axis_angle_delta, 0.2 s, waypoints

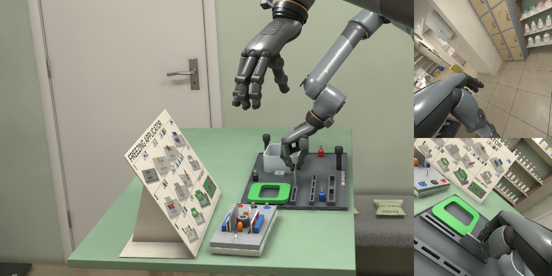R 469 -346 72, 0 0 -100, 98 -19 0, 0, tips 16 39 124, 24 56 125, 6 56 124, -13 42 58. L 602 336 463, 0 0 -100, -71 -70 0, 96, tips 17 13 122, 29 -106 123, 6 -107 125, -18 -107 121. Camera 682 1517 748, 2 -96 -29, -100 0 -7

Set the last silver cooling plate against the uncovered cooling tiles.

right position: -0.1 0.0 1.3; gripper: 0.0; thumb: 0.2 1.4 -0.5; index: -0.1 -0.9 -0.4; middle: 0.0 -0.5 -0.2; ring: 0.0 0.1 -0.2
left position: 0.0 0.0 0.0
